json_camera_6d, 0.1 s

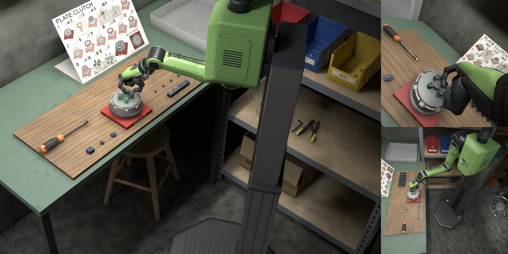R -233 -138 2096, -4 73 69, -90 -33 30, 0, tips 9 35 106, 27 55 108, 7 45 70, -10 42 62. Base. Camera 2317, 4 -73 -69
{"arm": {"position": [-0.233, -0.138, 2.096], "rotation": [-0.440, 0.605, -0.664, -0.897, -0.328, 0.297], "gripper": 0.000, "thumb": [0.009, 0.035, 0.106], "index": [0.027, 0.055, 0.108], "middle": [0.007, 0.045, 0.070], "ring": [-0.010, 0.042, 0.062]}, "base": [0.000, 0.000, 0.000]}

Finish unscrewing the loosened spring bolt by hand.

{"arm": {"position": [-0.233, -0.138, 2.096], "rotation": [-0.442, 0.605, -0.662, -0.896, -0.330, 0.296], "gripper": 0.003, "thumb": [0.016, 0.033, 0.106], "index": [0.022, 0.059, 0.108], "middle": [0.007, 0.045, 0.069], "ring": [-0.010, 0.042, 0.062]}, "base": [0.000, 0.000, 0.000]}
